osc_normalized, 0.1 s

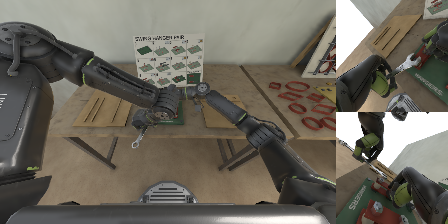R 491 44 43, 2 62 -79, 1 79 62, 0, tips 21 44 80, 17 51 125, 6 44 75, -10 40 66, -22 38 60. L 371 86 43, 4 -5 -100, -38 -93 3, 4, tips 18 -33 106, 18 -59 108, 7 -45 63, -10 -43 56, -22 -42 51. Base. Head 0 50. Camera 98 -1 463, 64 0 -77, 0 -100 0

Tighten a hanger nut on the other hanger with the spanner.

[0.000, 0.000, 0.000, 0.000, 0.000, 0.000, 1.00, 0.000, 0.000, 0.000, 0.000, 0.000, 0.000, 0.000, 0.000, 0.000, 0.000, 0.000, 0.000, 0.000, 0.000, 0.000, 0.000, 0.000, 0.000, 0.000, 0.000, 0.000, 0.99, 0.000, 0.000, 0.000, 0.000, 0.000, 0.000, 0.000, 0.000, 0.000, 0.000, 0.000, 0.000, 0.000, 0.000, 0.000, 0.000, 0.000, 0.000, 0.000, 0.000]
